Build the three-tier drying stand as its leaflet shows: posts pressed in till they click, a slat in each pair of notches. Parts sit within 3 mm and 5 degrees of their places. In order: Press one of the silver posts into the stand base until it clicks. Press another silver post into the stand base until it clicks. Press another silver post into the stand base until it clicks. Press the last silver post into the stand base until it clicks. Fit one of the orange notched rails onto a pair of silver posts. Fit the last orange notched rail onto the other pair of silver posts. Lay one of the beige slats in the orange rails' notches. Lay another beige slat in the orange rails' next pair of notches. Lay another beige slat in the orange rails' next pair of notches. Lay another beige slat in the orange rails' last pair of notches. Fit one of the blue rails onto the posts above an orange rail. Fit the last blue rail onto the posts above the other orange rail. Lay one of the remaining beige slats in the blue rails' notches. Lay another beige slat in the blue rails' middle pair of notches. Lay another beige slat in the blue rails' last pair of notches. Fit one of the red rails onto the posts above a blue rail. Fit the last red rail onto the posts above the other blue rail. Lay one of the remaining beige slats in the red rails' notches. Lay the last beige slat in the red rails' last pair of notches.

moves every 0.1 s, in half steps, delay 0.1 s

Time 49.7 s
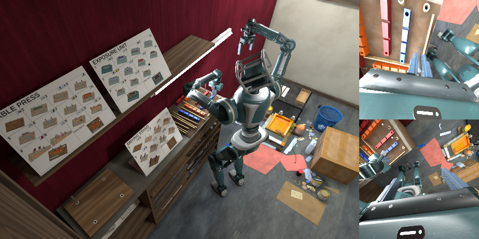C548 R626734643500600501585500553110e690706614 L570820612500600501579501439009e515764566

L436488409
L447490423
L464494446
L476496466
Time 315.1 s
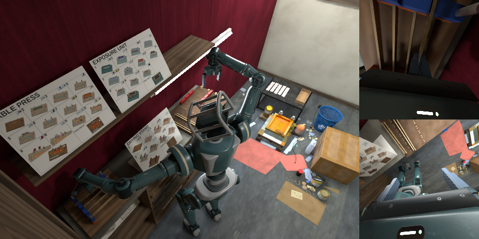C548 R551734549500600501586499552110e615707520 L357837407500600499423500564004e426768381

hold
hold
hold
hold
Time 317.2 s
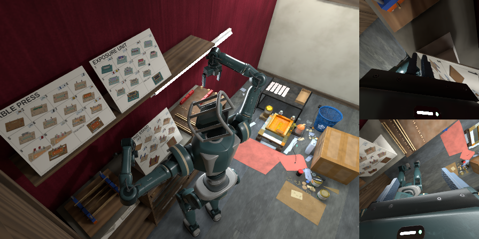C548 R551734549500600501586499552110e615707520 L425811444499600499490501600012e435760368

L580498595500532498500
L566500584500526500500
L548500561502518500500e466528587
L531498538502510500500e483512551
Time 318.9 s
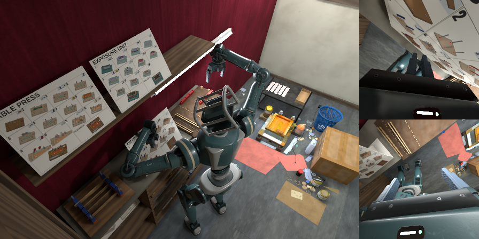C548 R560734560500600501585499552110e624706532 L453810477500600500515500599012e429773408

B508476501
B505483501
B503491500
hold
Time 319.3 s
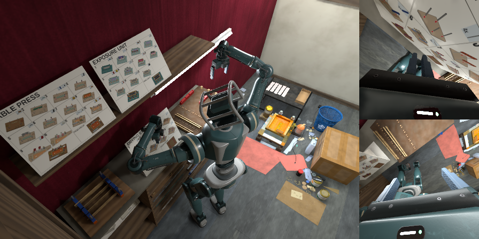C548 R567735569500600500585500553110e631707540 L460810485500600500514500599012e436773416

hold
hold
hold
hold
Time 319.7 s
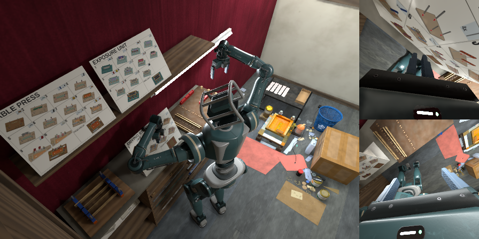C548 R567734569500600501585499553110e631707541 L460810485500600500514500599012e436773417

hold
hold
L509500512500502500500
L522500526500504500500
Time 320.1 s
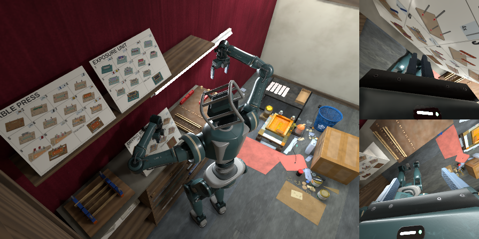C548 R567734569500600501585499553110e631707541 L460810485500600500514500599012e436773417

L537500547500506500500
L551500567500510500500
L567500586500512500500e490502625
L576500596500514500500e500478635
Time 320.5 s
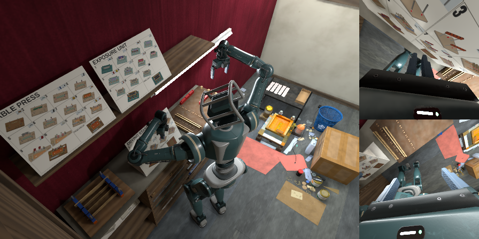C548 R567734569500600501585499553110e631706541 L469810497500600500520500598012e434777431

L581498603500514500500e511464637
L582500605500516500500e527468637
L578500606502516500500e540468631
L574500609502518500500e550478622
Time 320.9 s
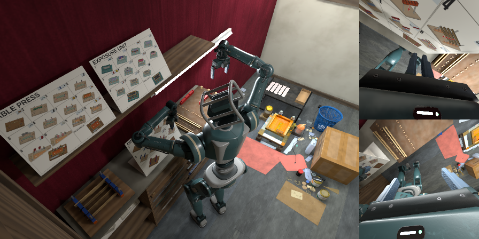C548 R567734569500600501585499553110e631706541 L486810518500600499531501595012e437771460

L569502612502520500500e561484614
L564504617502522498500
L555518617502522498500
L549536614502522500500
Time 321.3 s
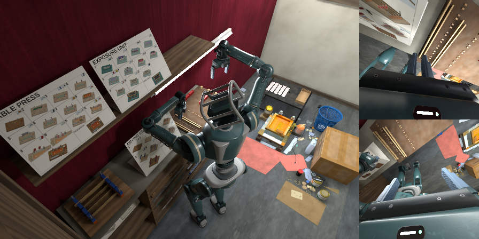C548 R567734569500600501585499553110e631707541 L500811542500600499544501590012e449767485

L543556607502522500500
L540568600502520498500
L534572585502518498500
L527564568502516500500
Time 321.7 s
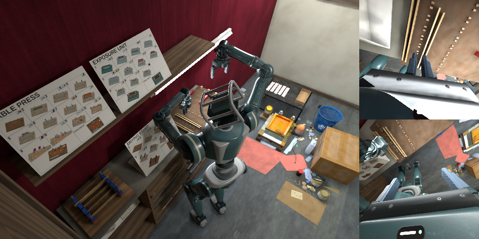C548 R567734569500600501585499553110e631707541 L509823564500600499557501582012e465771501

L518546547504510499500
L508530529
L503516514
hold
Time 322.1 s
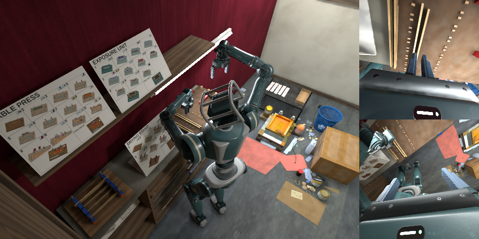C548 R567734569500600501585499553110e631707541 L512832573500600500562500579012e476775507

L500502500
hold
hold
hold
hold
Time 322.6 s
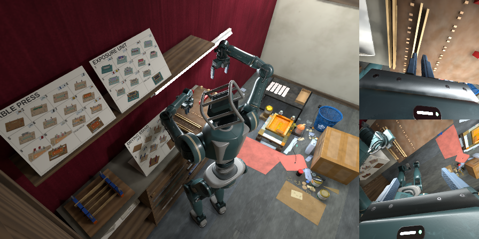C548 R567734569500600501585499553110e631707541 L512832573500600500562500579012e476776507

L498510502
L497524505
L497538505
L499546504
L498552502
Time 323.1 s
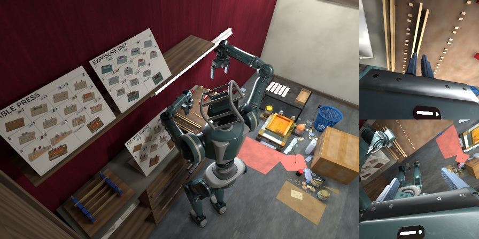C548 R567734569500600501585499553110e631707541 L512836574500600500562500579012e477778507

L498550502
L498540500
L500526500
L502514500
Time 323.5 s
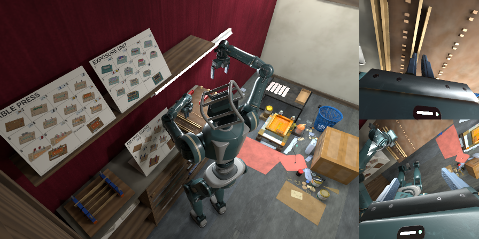C548 R567734569500600501585499553110e631707541 L511847574500600500562500579012e478783507

hold
L500500500
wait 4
L500502500
L500504500500500502500
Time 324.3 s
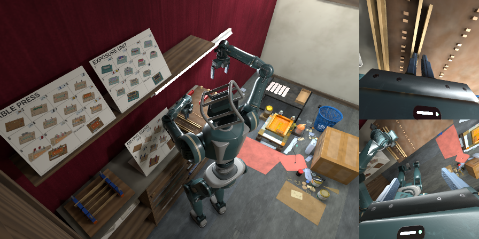C548 R567734569500600501585499553110e631707541 L511848574500600500562500579012e478784507

L500506500
L502506500
L500508500
L500508500
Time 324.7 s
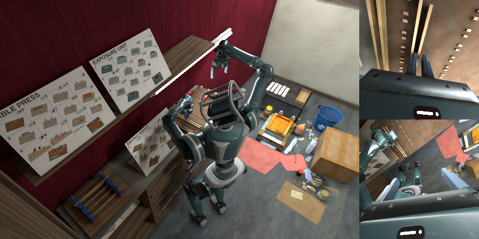C548 R567734569500600501585499553110e631707541 L511849574499600501562500579012e479784507

L500508500
L500508498
L500508498
L500508500
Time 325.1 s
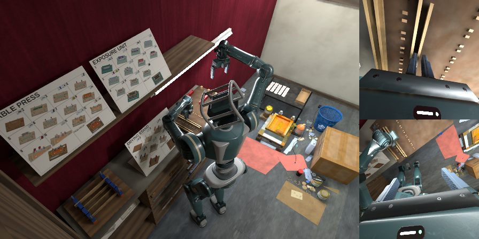C548 R567734569500600501585499553110e631707541 L511851574499600501562500579012e479785507

hold
hold
L500500500
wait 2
L500500500500500500487
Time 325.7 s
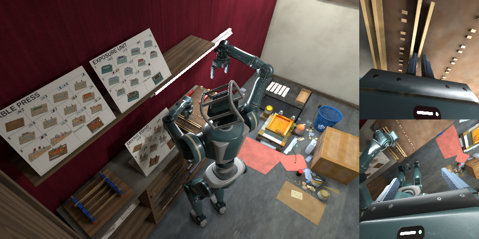C548 R567734569500600501585499553110e631707541 L511852574499600501562500579012e479785507

hold
hold
hold
hold
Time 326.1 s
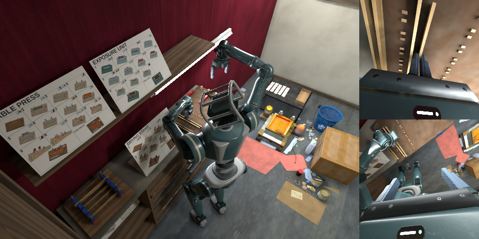C548 R567734569500600501585499553110e631707541 L511852574499600501562500579004e479785507

hold
L500484500
L500464498
L498446492
L499438484500504500500
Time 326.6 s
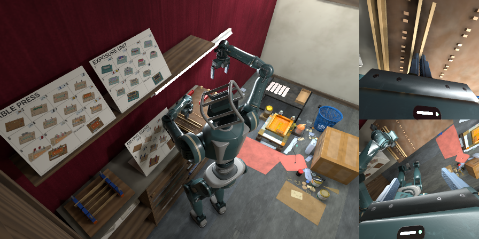C548 R567734569500600501585500553110e631707541 L511847573499600501562500579004e478784507

L498446480500518500500
L497460476498536500500
L495464468498548500500
L496458460498556500500
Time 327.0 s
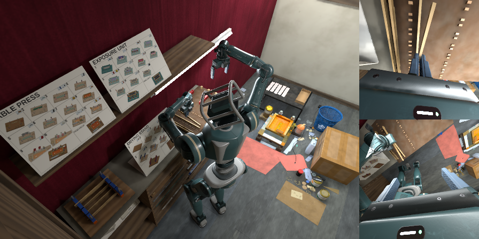C548 R567734569500600501585500553110e631707541 L511837569499600501575500566004e473778505

L494454454498558498500
L494454452498558498500
L494454450500558500500
L494454450500558500500
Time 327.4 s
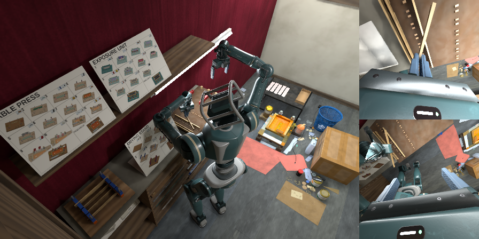C548 R567734569500600501585500553110e631707541 L510827559500600500595500530004e465773501

L494454450498558500500
L494456450498558500500
L486458446498558500500
L478462437498556500500
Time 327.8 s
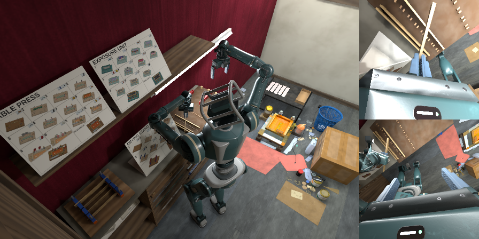C548 R567734569500600501585500553110e631707541 L509817549500600501599501487004e458769495

L461468422498542500500
L446476407498530498500
L429484396498516498500
L420492392
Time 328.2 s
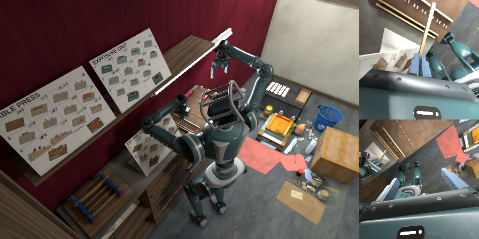C548 R567734569500600501585500553110e631707541 L500811531500600501591500459004e447766483

L415498389
L415500389
L413502390
L413502390
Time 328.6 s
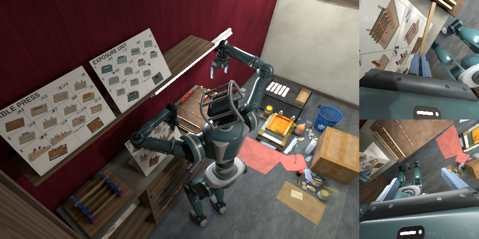C548 R567734569500600500585500553110e631707541 L482810508500600501591500458004e435767456

L413502390
L416500391
L416500391
L414500392498500500500
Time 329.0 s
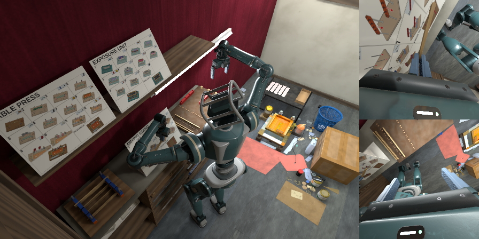C548 R567734569500600500585500553110e631707541 L465810485500600500591500458004e435768421

L413502390498502500500
L414500392500504500500e577496373
L414500392500506500500
L414500392500506500500
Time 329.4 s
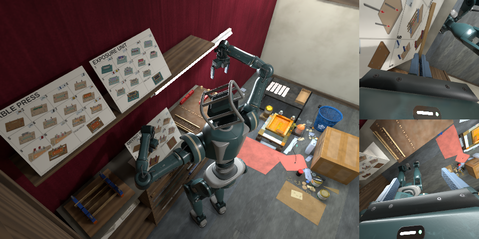C548 R567734569500600501585500553110e631707541 L447810462500600501590500456004e450766391

L412502392498506500500
L410500394498508500500e556500453
L405500400498508500500e537502472
L400502405500508502500e521502485
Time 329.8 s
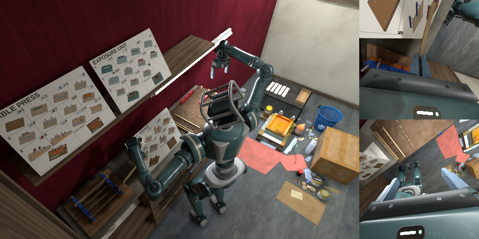C548 R567734569500600501585500553110e631707541 L428810439501600500587500451004e464766376

L392504415500508500500
L384504424498510500500
L378510434498512502500e461500529
L377520440498512502500e453502539
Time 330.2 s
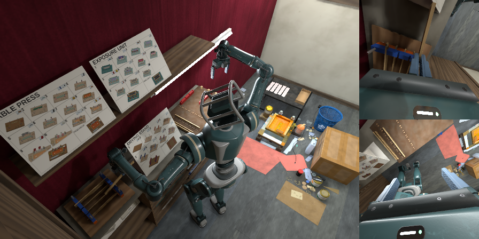C548 R567734569500600501585500553110e631707541 L406811421501600500583499445004e465766376

L378536444498510502500e445504548
L385550449498508502500e441506558
L401554456500508502500
L421550466498508502500
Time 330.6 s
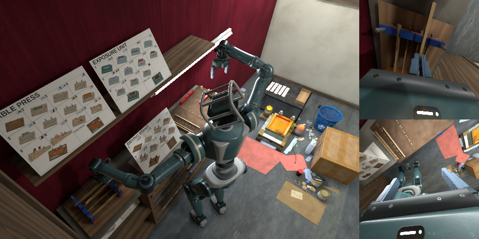C548 R567734569500600501585500553110e631707541 L382819409501600501579500439004e454766385

L444540477
L467530489498502502500
L483516497
hold
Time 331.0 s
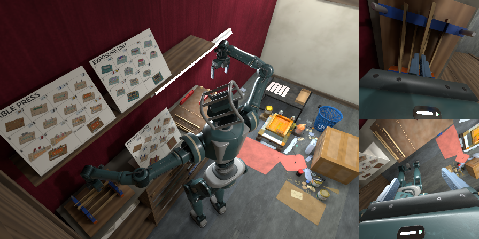C548 R567734569500600501585499553110e631707541 L372826404500600500577500436004e446768395

hold
L500500500
hold
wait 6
L500512498
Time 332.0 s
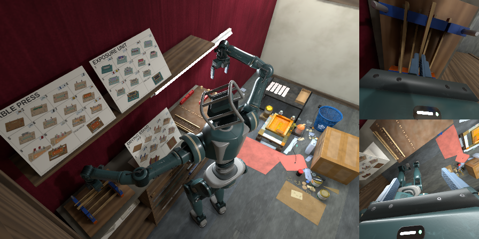C548 R567734569500600501585499553110e631707541 L371827405500600500577500436004e446768396

L500522498
L500526498498500500500
L500522500
L502522500
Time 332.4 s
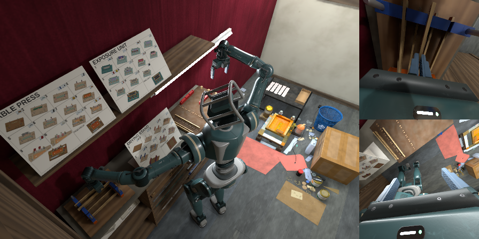C548 R567734569500600501585499553110e631707541 L371831404500600499577500436004e446768396

L500522498
L500522500
L500520500
L500512502
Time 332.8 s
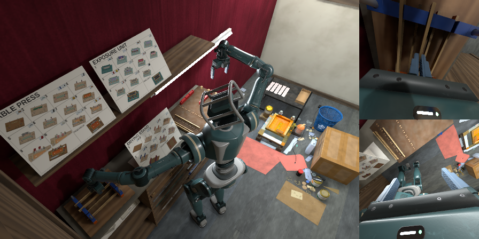C548 R567734569500600501585499553110e631707541 L372835404500600499577500436004e445768397

hold
L500500500
hold
L500500500500500500514
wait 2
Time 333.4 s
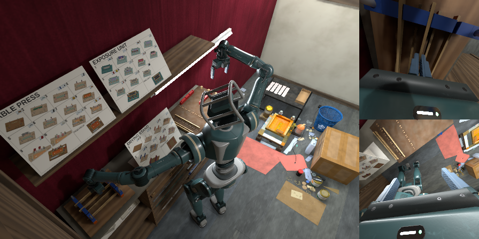C548 R567734569500600501585499553110e631707541 L371836404500600499577500436005e445769397

hold
hold
hold
L500482500
L505464503
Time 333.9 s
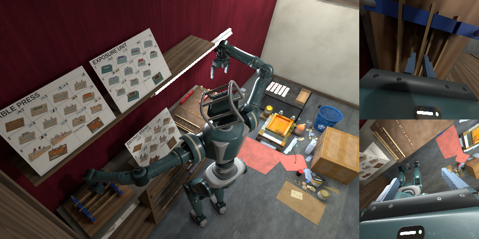C548 R567734569500600501585499553110e631707541 L371836404500600499577500436018e445769397

L524452515500496500503
L549452530500490500505
L575464547500486500500e548490439
L594480560500484500500e553498440
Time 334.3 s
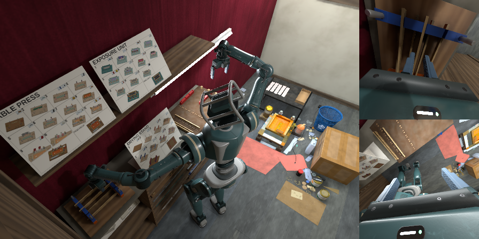C548 R567734569500600501585499553110e631707541 L377828408499600499579500439023e449767391

L609486569500480500500
L616484574500478498500
L618480573500478498500
L618478573502478498500e530500475
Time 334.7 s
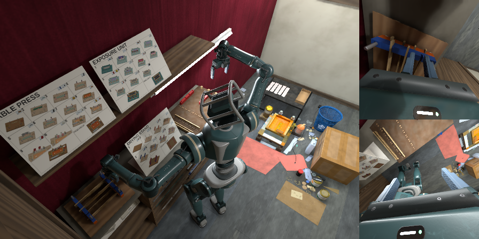C548 R567734569500600501585499553110e631707541 L398824422499600499587501450023e460765380

L618478575502478498500
L614480576502478498500
L614484582500480498500
L609486591500482498500e469504525
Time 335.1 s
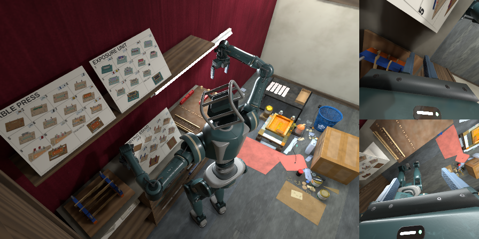C548 R567734569500600501585499553110e631706541 L422819438499600499593501465023e465765376

L601492599502482498500e448508546
L592496605502482498500e430512566
L589500610502486498500
L589500612502486498500
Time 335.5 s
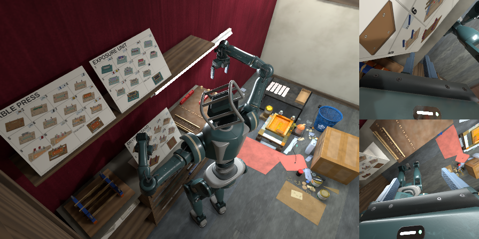C548 R567734569500600501585499553110e631706541 L443817458499600499597501477023e455766384

L587502612502482498500
L587502610500476500500
L587500612500472500500
L587500612502468500500e462508668
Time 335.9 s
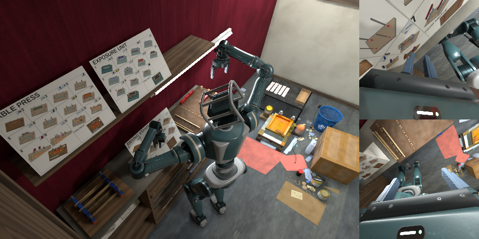C548 R567734569500600501585499553110e631706541 L461817481499600499600501490023e438768411

L587500612502468500500e483502669
L587500610502468500500
L587500610502468498500
L585500611502468498500
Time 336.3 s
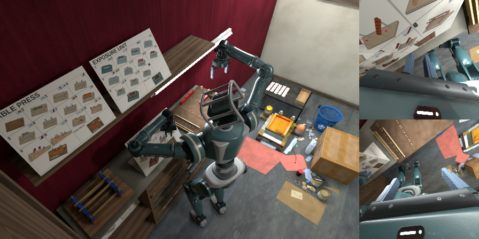C548 R567734569500600501585499553110e631706541 L480817505499600499599501513023e434770447

L585500611502468500500
L583500613502466500500
L576502617502462500500
L567504623502460500500
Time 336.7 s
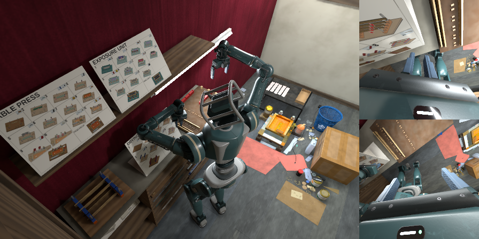C548 R567734569500600501585499553110e631706541 L498817528500600499593501536023e444770477

L551518626502454500500
L532538624502448500500
L518556606502450500500
L512562587502456500500
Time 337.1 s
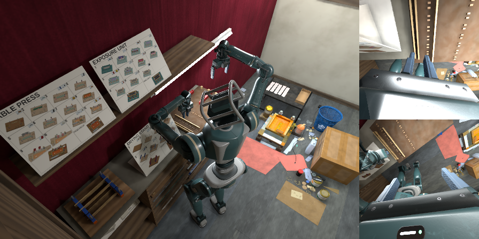C548 R567734569500600501585499553110e631706541 L509820554500600499577501564023e461771497

L506554558502472500500
L502538536502486500500
L498522519
hold
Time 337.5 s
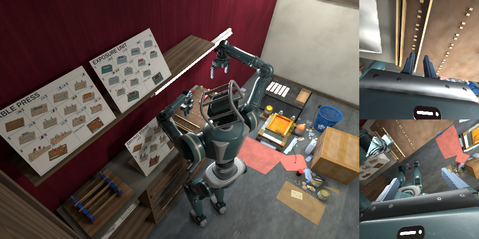C548 R567734569500600501585499553110e631706541 L511831567500600499562501579023e471776504

hold
hold
hold
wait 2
L500516500
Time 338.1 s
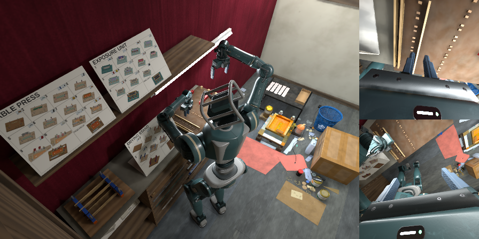C548 R567734569500600501585499553110e631706541 L511832568500600500561500579023e471776505

L500534500502498500500
L502556500
L500568500
L500570500
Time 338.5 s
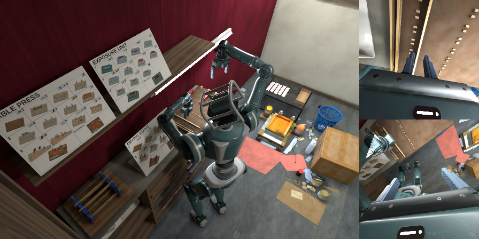C548 R567734569500600501585499553110e631706541 L511841568500600501560499580023e472780504

L500556502
L500538500
L500524500
L498512500
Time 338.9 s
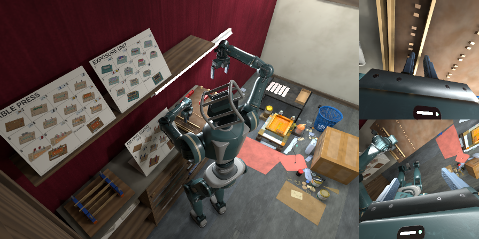C548 R567734569500600501585500553110e631706541 L511851568500600500561500580023e473786504

hold
hold
L500500500500500500476
hold
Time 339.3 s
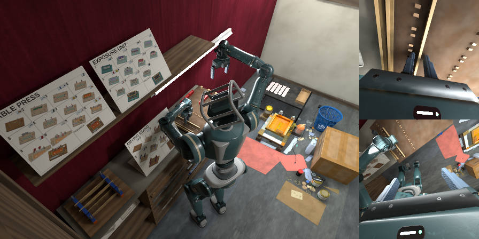C548 R567734569500600501585499553110e631706541 L511852568500600501561499580023e473786504

hold
hold
hold
hold
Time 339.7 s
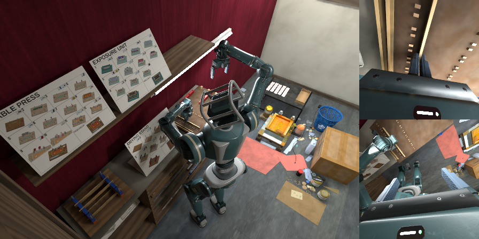C548 R567734569500600501585499553110e631706541 L511852568500600501561499580004e473786504

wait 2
L500482500
L500464498
L498446492500502502500
L497440484500506500500
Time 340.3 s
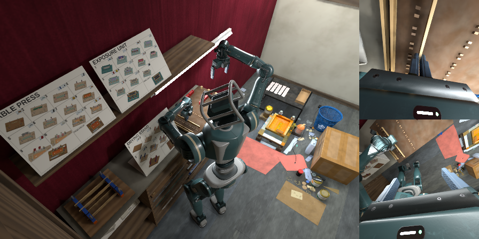C548 R567734569500600501585500553110e631706541 L511847568500600501561499580004e473785504

L493444479498522500500
L493454475498540500500
L493456469498552500500
L490456461500558500500
